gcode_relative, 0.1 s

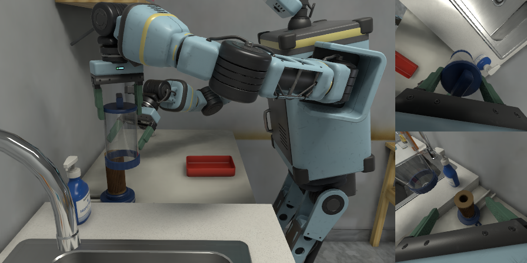R 575 160 1041, 41 68 -61, 85 -52 -1, 110. L 545 310 1174, 0 -1 -100, 87 50 0, 80. Base. Camera 366 1025 1369, -1 -95 -32, -100 1 1

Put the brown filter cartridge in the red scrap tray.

T1 G91 G1 X1.9 Y1.6 Z-3.1
T2 G91 G1 X0.0 Y0.0 Z0.0 A0.0 B0.0 C0.0 S70.7
